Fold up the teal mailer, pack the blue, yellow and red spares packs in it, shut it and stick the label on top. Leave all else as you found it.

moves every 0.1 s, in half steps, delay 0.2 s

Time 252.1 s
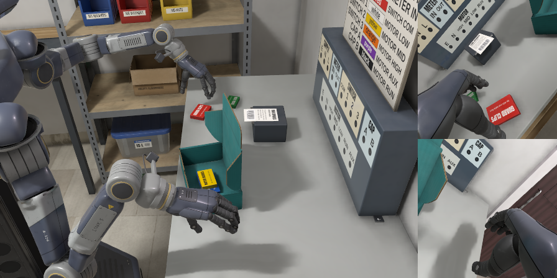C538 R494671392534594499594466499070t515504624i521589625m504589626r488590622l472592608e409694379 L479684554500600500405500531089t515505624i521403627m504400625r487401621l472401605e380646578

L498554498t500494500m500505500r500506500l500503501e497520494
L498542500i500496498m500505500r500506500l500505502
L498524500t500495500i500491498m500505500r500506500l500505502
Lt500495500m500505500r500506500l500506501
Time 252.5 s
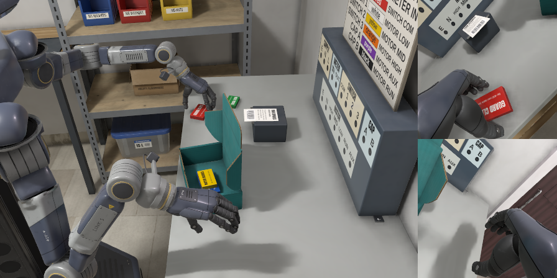C538 R494671393534594499594466499070t515504624i521589625m504589626r488590622l472592608e409694379 L480698554500600500404500527078t515498624i521405627m504407625r487409621l473406607e379652577

Lt500495500m500505500r500506500l500505500
Lt500495500m500505500r500505500l500503500
Lt500495500m500505500r500505500l499499499
Lt500496500m500505500r500505500l499497498
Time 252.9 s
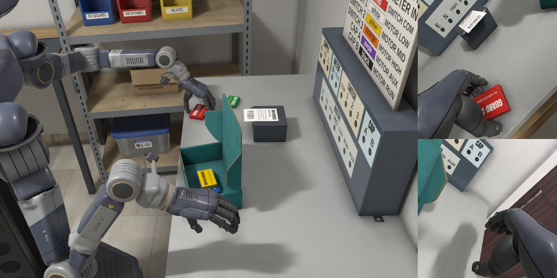C538 R494671393534594499594466499070t515504624i521589625m504589626r488590622l472592608e409694379 L480700555500600500404500527073t515493624i521398626m504412625r487415621l473415610e379653577

Lt500496500m500505500r500505500l499497498
Lt500496500m500505500r500505500l499494498
Lt499501500m500505500r500499500l499492498
Lm500505500
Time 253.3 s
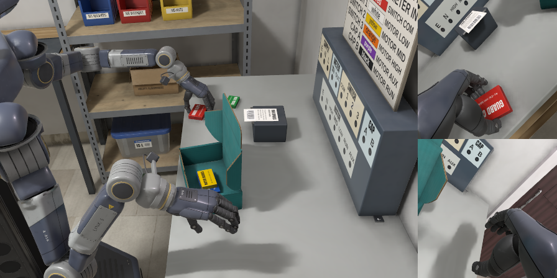C538 R494671393534594499594466499070t515504624i521589625m504589626r488590622l472592608e409694379 L480700555500600500404500527065t516489624i521398625m504419625r487421621l474418611e379652577

Lt499498500i500499500m500501500r500492500
Lt500490500i500502501
Lt501484499i500505502m500501499
Lt501485499i500506502m500504499r500499500
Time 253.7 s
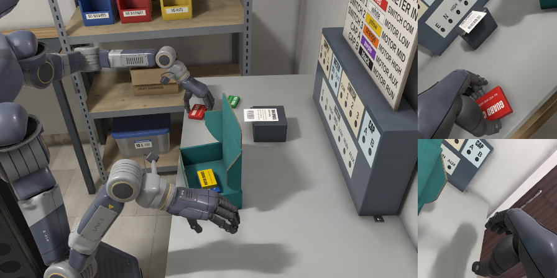C538 R494671393534594499594466499070t515504624i521589625m504589626r488590622l472592608e409694379 L480700555500600500404500527065t515490624i521397625m504422626r487416621l473410609e379652577

Li500505501m500508498r500502500
Lt500491499i500504501m500511498
hold
Lm501511498r500502500
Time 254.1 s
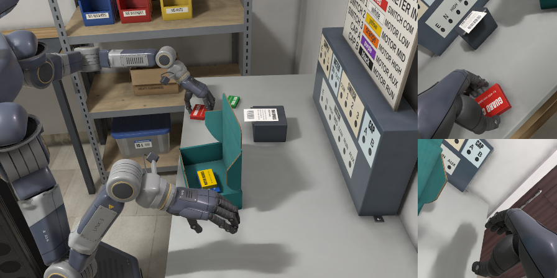C538 R494671393534594499594466499070t515504624i521589625m504589626r488590622l472592608e409694379 L480700555500600500404500527055t516483625i521406628m504418626r487415621l473410609e379652577

Lt498491498
L498492498
L498462498
L500428498
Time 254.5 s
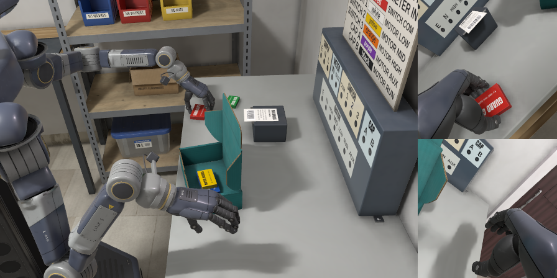C538 R494671393534594499594466499070t515504624i521589625m504589626r488590622l472592608e409694379 L480700555500600500404500527055t517483625i521406628m504419626r487417621l473410609e379652577

L497410494500498500500e508454511
L495408483500496500500e508448511
L489418463500490500500e506450509
L483434442500484500500e509460504
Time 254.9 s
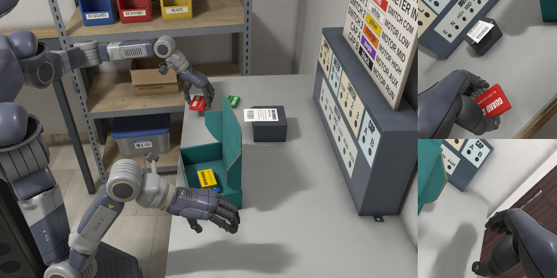C538 R494671393534594499594466499070t515504624i521589625m504589626r488590622l472592608e409694379 L479685554500600500403500526056t516483624i521406628m504419626r487417621l473410609e380643579

L477460427500480500500e512474500
L471482416500478500500e516480497
L465494407500474500500e525478493
L464496401500472500500e537480489
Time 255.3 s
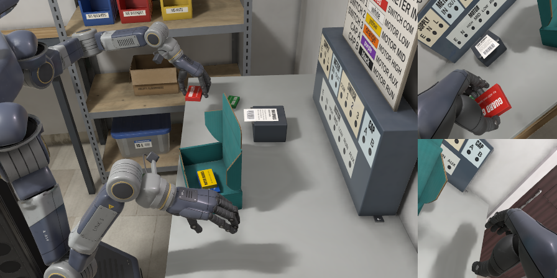C538 R494671393534594499594466499070t515504624i521589625m504589626r488590622l472592608e409694379 L476673540500600500401500514056t516483624i521406628m504419626r487417621l473410609e382636580

L467498398500474500500e557482478
L473498395498476500500e573482466
L485500395498480500500e587482452
L500500396500484500500e590484445
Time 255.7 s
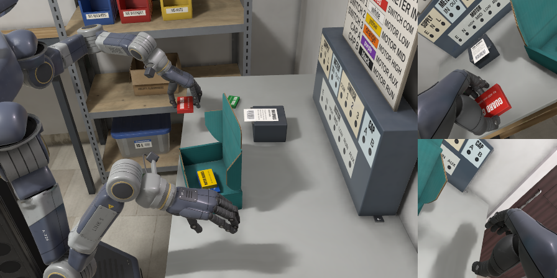C538 R494671393534594499594466499070t515504624i521589625m504589626r488590622l472592608e408694379 L469672521500600501400501496056t516483624i521406628m504419626r487417621l473410609e389633577

L510500397500490500500e591488431
L514504396500492502500e589492419
L516506396500494500500e580496414
L518508397500496500500e570498412
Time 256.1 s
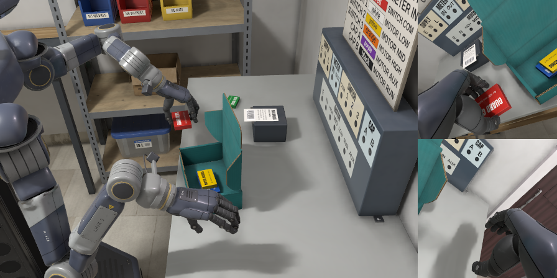C538 R494671393534594499594466499070t515504624i521589625m504589626r488590622l472592608e409694379 L469673498500600501401501484056t516483624i521406628m504419626r487417621l473410609e408630565

L519508403498496500500e559500410
L520510409e548502414
L528512420e538506418
L542512429e530504428
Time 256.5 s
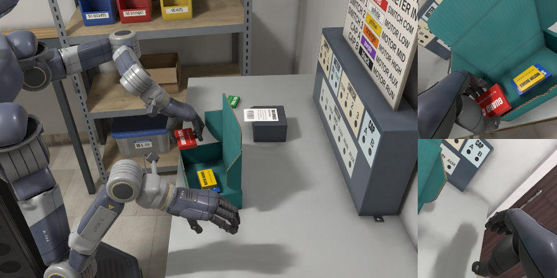C538 R494671392534594499594466499070t515504624i521589625m504589626r488590622l472592608e409694379 L473674476500600501402500480056t516483624i521406628m504419626r487417621l473410609e424629546

L556514439
L560514449500500498500
L537508471
L511502494
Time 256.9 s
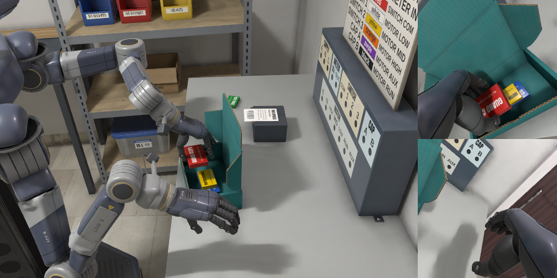C538 R494671392534594499594466499070t515504624i521589625m504589626r488590622l472592608e409695378 L485678458499600500402499480056t516483624i521406628m504419626r487417621l473410609e432630525

hold
hold
hold
hold
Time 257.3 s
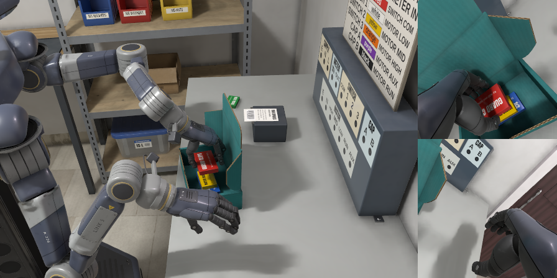C538 R494671392534594499594466499070t515504624i521589625m504589626r488590622l472592608e409695378 L488679456500600500402500480056t516483624i521406628m504419626r487417621l473410609e432631524

L497526496
L495550493
L493550495e499524494
L496538501e499514496
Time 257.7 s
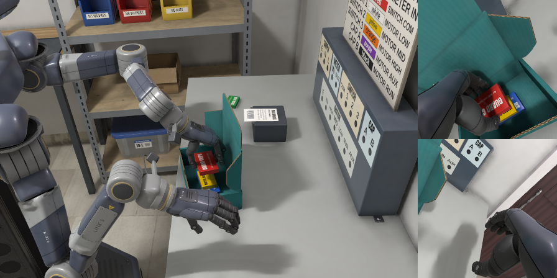C538 R494671392534594499594466499070t515504624i521589625m504589626r488590622l472592608e409695378 L488683455500600500402500480056t516483624i521406628m504419626r487417621l473410609e432634523

L496528503e500510498
L498520502
L498510500
hold
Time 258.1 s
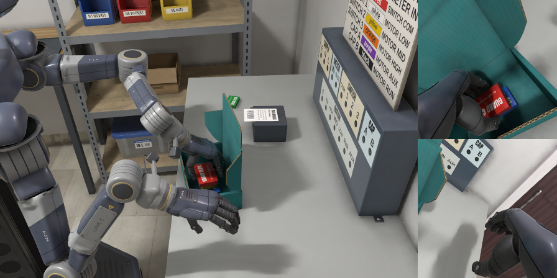C538 R494671392534594499594466499070t515504624i521589625m504589626r488590622l472592608e409694379 L487691455500600500402500480056t516483624i521406628m504419626r487417621l473410609e432636523

L496498501
hold
Lt498493499m501508499
Lt499498500m500503500
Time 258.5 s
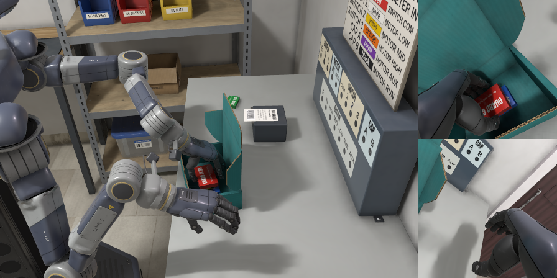C538 R494671392534594499594466499070t515504624i521589625m504589626r488590622l472592608e409694379 L487692455500600500402500480056t516483624i521406628m504419626r487417621l473410609e432637523

Lt500501500i500499500m500499500r500499500l500499500
Lt500502500i500498500m500498500r500497500l500498499
Lt500503500m500497500r500496500l500496499
Lt500504500m500496500r500495500l500495498
Lt500511500i500495498m500491499r500493500l499496499
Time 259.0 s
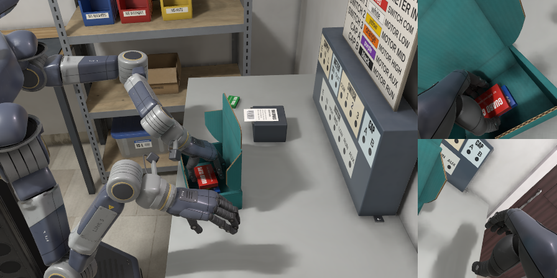C538 R494671392534594499594466499070t515504624i521589625m504589626r488590622l472592608e409694379 L487692455500600500402500480059t516485624i521406627m504417626r487416621l473410609e432637523

Lt500510500i500492498l500499500
hold
Lt500503500i500498500m500499500
Li500503500
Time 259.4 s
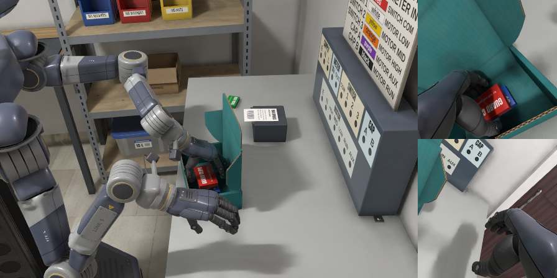C538 R494671392534594499594466499070t515504624i521589625m504589626r488590622l472592608e409694379 L487692455500600500402500480077t515496624i521398625m504408625r487408622l473406607e432637523

Li500505500
L498494500t499501500i500505500
L496474501i500505500
L492450501i500505500
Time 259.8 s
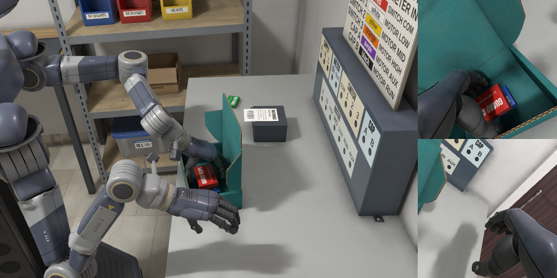C538 R494671392534594499594466499070t515504624i521589625m504589626r488590622l472592608e409694379 L488692455500600500402500480077t515498624i521403625m504408625r487408622l473406607e432637523

L484436511i500504500
L474436525e497464527
L460448540
L448464548
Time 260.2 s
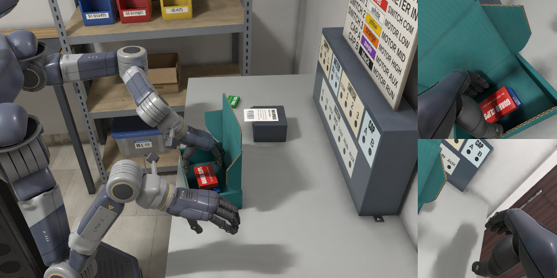C538 R494671392534594499594466499070t515504624i521589625m504589626r488590622l472592608e409695378 L484680457500600500402500480075t515498624i521408625m504408625r487408621l473406607e432631526

L435476554
L432488553
L455494532
L484498511
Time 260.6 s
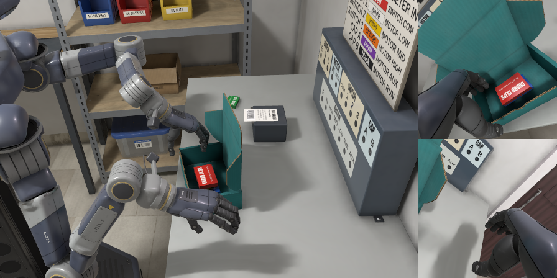C538 R494671392534594499594466499070t515504624i521589625m504589626r488590622l472592608e409695378 L472674468501600500402501480075t515498624i521408626m504408625r487408621l473406607e427629539

hold
hold
hold
hold
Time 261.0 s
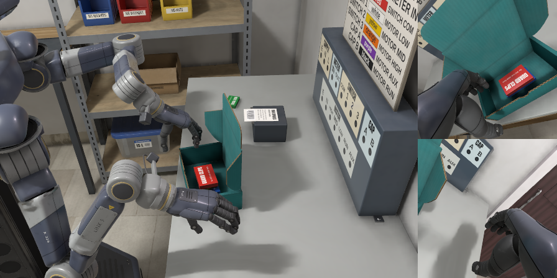C538 R494671392534594499594466499070t515504624i521589625m504589626r488590622l472592608e409695378 L470674469500600500402500480075t515498624i521408626m504408625r487408621l473406607e427629541

L496500503
hold
L498500502
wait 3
R505494507513496504500t500509500i500492500m500492500r500492500l500490501 L492494534t500492500i500508500m500508500r500509500l500506502e485490531
R512492512527492505500t500513500i500488500m500488500r500488500l500486501 L486490570t500488500i500511500m500512500r500512500l500510502
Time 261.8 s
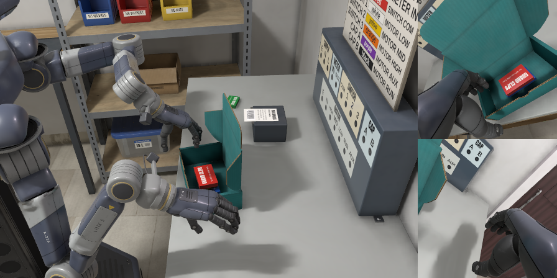C538 R494671392534594499594466499070t515504624i521589625m504589626r488590622l472592608e409695378 L470674469500600500402500480075t515498624i521408626m504408625r487408621l473406607e427629541

R515490516532490506500t500512500i500488500m500488500r500488500l500488500 L481490595t500488500i500511500m500512500r500512500l500513501
R515492516532490506500t499500500i499500500m500499500r500494500l500497500 L476492604t500489500i500511500m500512500r500511500l500512500e435506589
R517492513532490506500t500509499i499496499m500498499r500495500l500498500 L478492602t500498500i500502500m500501500r500505500l500505500e429500582
R517492513534492506500t500501500i500496500m500496500 L481492589t501487498i500507499m500503499r500504500l500503500e433502567
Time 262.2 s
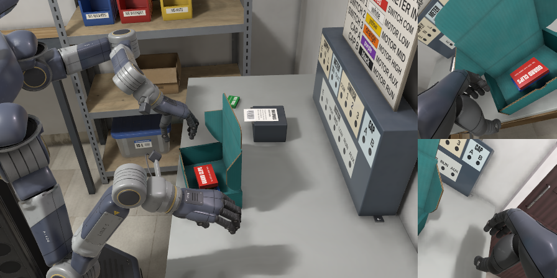C538 R497670396529594519595470498046t515516624i521577626m504577626r488578622l473577609e412692376 L467672485500600500402500480051t515486624i521420626m504420625r487420622l473419609e416629557

R515492514534492506500t500504500 L492490554t500497500i500504500m500503500e458502538
R515492514532492506500t500508499i500496500m500498500 L500490520496500501500t500499500i500502500m500501500e482500515
R516494511532494506500t502522495i500490498m500495498 L507490505494498499500t501489498i500508499m500505500e493504505
R517494513534494508500t500499500i500501500m500499500 L511490504489496498500t500501500i501500500m500501500e490512510
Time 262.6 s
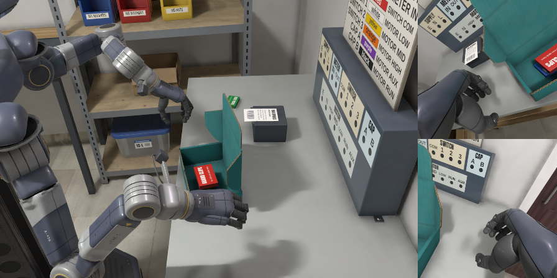C538 R501668400523587543597476498040t515519624i521573625m504574626r488574622l473576609e416691375 L465671500500600500402500480037t515478624i521427625m504425625r487426622l473424609e406629567

R517494513534494506500e509496506 L511490504485496497500i500499500
R515496516534494506500i500505501e506498509 L511492506481498495500
R515494516532496506500 L516490507478496492500
R515496516532496506500 L518494507474494492500
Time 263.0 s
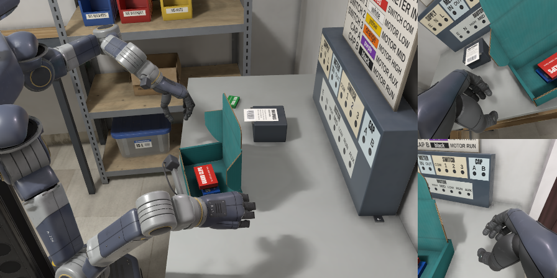C538 R504667403516576563598481497033t515525624i521572625m504573625r488574622l473576609e418690376 L467669501501600492402500478034t515477624i521428625m504427625r487426622l473424609e404631569

R515496516534496506500 L522492508470494491500
R515496516534498506500 L522492508468496492500
R515496516534498506500 L522492510466494490500
R513498516534498506500 L522494510463494488500
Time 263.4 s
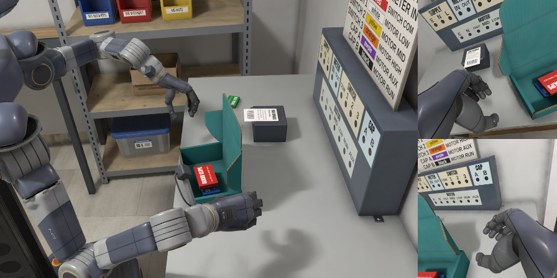C538 R508666407510559580599487497038t515520624i521573625m504573625r488574622l473576609e419690378 L471667502507596473403500475038t515480624i521427625m504427625r487426622l473424609e398638572

R513498516534498506500 L524494508463494486500
R515496518534498506500 L524496508463492486500e467556496
R515496518534500506500 L524496508463492488500e468554494
R513498516532500506500 L523498506463494488500e471556487
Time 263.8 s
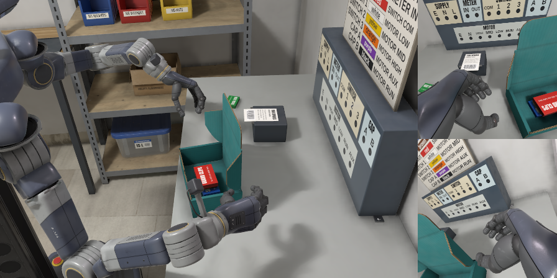C538 R512664411506534594600494496038t515520624i521573625m504573625r488574622l473576609e420692382 L478665503518583446405501470038t515480624i521427625m504427625r487426622l473424609e388654573

R508498509519500505500 L523498506463494486500e472558481
L523498506465494484500e474558478
L523500506465492484500e477556474
L523500504465494486500
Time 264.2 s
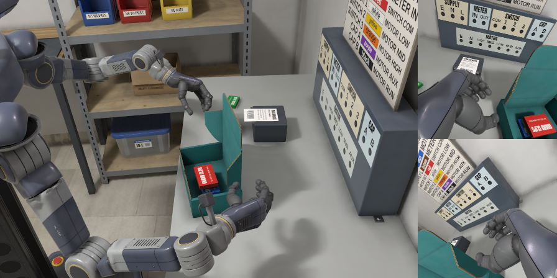C538 R515663414504517599600499496038t515520624i521573625m504573625r488574622l473576609e420692384 L484664503528562427406501465038t515480624i521427625m504427625r487426622l473424609e382666569

L523500504465494486500
L523500502465494484500
L522500500464494482500
L523500502467494484500
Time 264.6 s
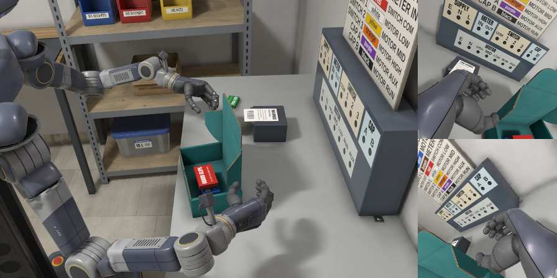C538 R514663414504517598600499496038t515520624i521573625m504573625r488574622l473576609e420692384 L490664504537537415408501460038t515480624i521427625m504427625r487426622l473424609e378677562

L514502501480496491500
L502500500493498497500
hold
hold
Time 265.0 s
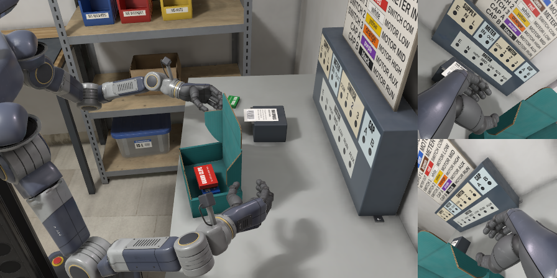C538 R515663414504517598600499496038t515520624i521573625m504573625r488574622l473576609e420692384 L495663504543517411410502457038t515480624i521427625m504427625r487426622l473424609e377682557

L498498500
hold
hold
Le503494506
L498498498
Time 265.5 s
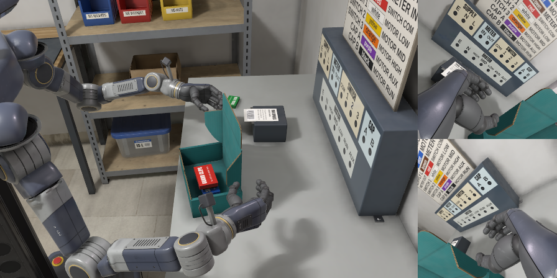C538 R515663414504517598600498496038t515520624i521573625m504573625r488574622l473576609e420692384 L495663504543517411410502457038t515480624i521427625m504427625r487426622l473424609e377682557

hold
hold
R491498530500492500500 L508500474500510500500
R486498557500484502500 L517500450500520502500
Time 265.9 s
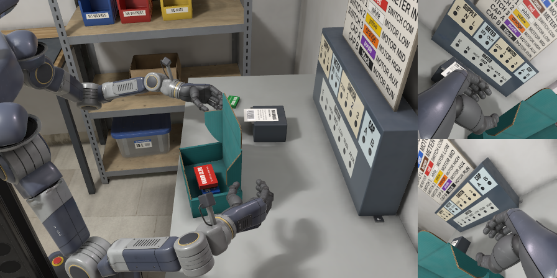C538 R514663414504517598600498496038t515520624i521573625m504573625r488574622l473576609e420693384 L495663504543517411410502457038t515480624i521427625m504427625r487426622l473424609e377682558

R486498559500478502500 L519500450500524502500
R490498546500472500500 L513500461500528502500
R494500536498468498500 L508500468500532500500
R495500531498464500500 L507500472500534500500
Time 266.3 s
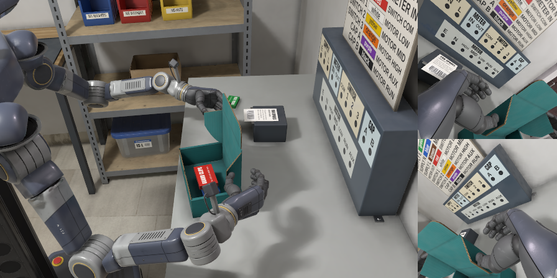C538 R512663425488517598599499512038t515520624i521573625m504573625r488574622l473576609e423691385 L498663494526518405404500474038t515480624i521427625m504427625r487426622l473424609e387679556

R495500529500464500500 L508500474500536500500
R493498530500464500500 L506498475500536500500e556472484
R493498528500464500500 L504498475500536498500e558466483
R492498526500464498500 L502498477500536498500
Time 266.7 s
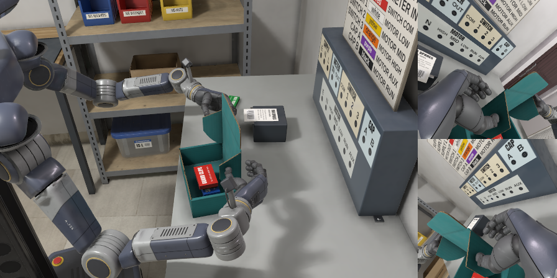C538 R510663431466517592594499535038t515520624i521573625m504573625r488574622l473576609e431686384 L499664488503518402400500497038t515480624i521427625m504427625r487426622l473424609e395676553

R490500524500472498500t501501501 L500498476502528498500t501500501
R487498521499482496500 L496498478503516495500
R477498510503492483500e496504499 L481498485503508485500
R469498499505498471500 L470498493505502473500t501499500
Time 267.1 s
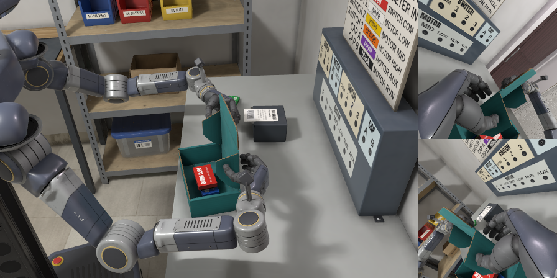C538 R508663436444518581582498557038t515520625i521573625m504573625r488574622l473576609e441677385 L499664483479519404402502522039t515481625i521427625m504427625r487426622l473424609e407669548

R471504495506502466500 L471504497506498466500
R479510496508502466500 L479510498506498464500
R477514496508500466500t500500499 L477514496506500466500t500499500
R473514497506500466500t499501499 L473514495506500466500
